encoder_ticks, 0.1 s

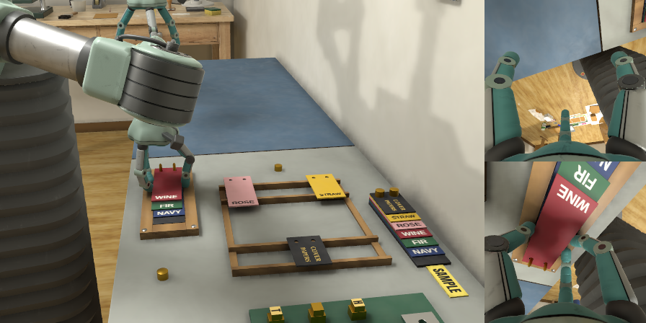R joints 74 41 -96 129 -138 101 70, 346 -151 851, -5 2 -100, -98 20 5, 45, tips 0 -58 146, 12 10 147, -14 10 147. L joints 106 43 -93 122 -112 110 -46, 403 176 1051, 0 0 -100, 0 -100 0, 142, tips 0 82 147, 71 -41 147, -71 -41 147. Torso joints 380. Base. Camera 228 -1071 1295, 28 87 -40, 95 -31 -1
2893,2512,959,3520,476,3200,2844,45,0,-58,146,12,10,147,-14,10,147,3252,2536,989,3440,776,3300,1522,142,0,82,147,71,-41,147,-71,-41,147,380,0,0,2048

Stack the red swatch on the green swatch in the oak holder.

2892,2513,960,3518,478,3199,2843,30,0,-55,147,10,6,146,-14,8,146,3252,2535,989,3440,776,3300,1521,142,0,82,147,71,-41,147,-71,-41,147,379,0,0,2048
